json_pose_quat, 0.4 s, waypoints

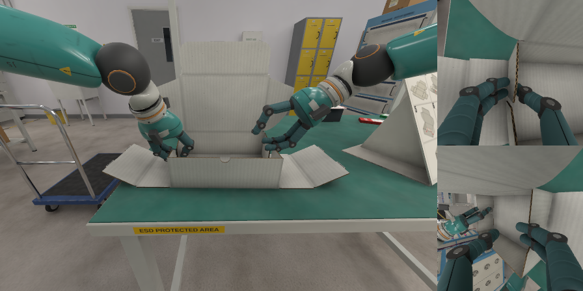R 555 -111 90, 9 75 -65, 10 -66 -74, 30, tips 0 -27 145, 12 17 145, -12 24 147. L 571 106 33, 47 -15 -87, -7 -99 13, 4, tips 0 11 145, 12 -9 144, -12 -10 147. Base. Head 0 26. Camera 197 0 239, 90 0 -43, 0 -100 0
{"right": {"position": [0.555, -0.111, 0.090], "rotation": [0.412, -0.909, -0.028, -0.062], "gripper": 0.030, "thumb": [0.000, -0.027, 0.145], "index": [0.012, 0.017, 0.145], "middle": [-0.012, 0.024, 0.147]}, "left": {"position": [0.571, 0.106, 0.033], "rotation": [0.072, 0.967, -0.016, 0.242], "gripper": 0.004, "thumb": [0.000, 0.011, 0.145], "index": [0.012, -0.009, 0.144], "middle": [-0.012, -0.010, 0.147]}, "base": [0.000, 0.000, 0.000], "head": [-0.001, 0.450]}

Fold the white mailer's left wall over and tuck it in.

{"right": {"position": [0.553, -0.113, 0.074], "rotation": [0.415, -0.908, -0.025, -0.053], "gripper": 0.057, "index": [0.012, 0.053, 0.148], "middle": [-0.012, 0.041, 0.148]}, "left": {"position": [0.573, 0.106, 0.032], "rotation": [0.071, 0.968, -0.017, 0.240], "gripper": 0.054, "thumb": [0.000, 0.035, 0.145], "index": [0.012, -0.035, 0.147], "middle": [-0.012, -0.035, 0.147]}}
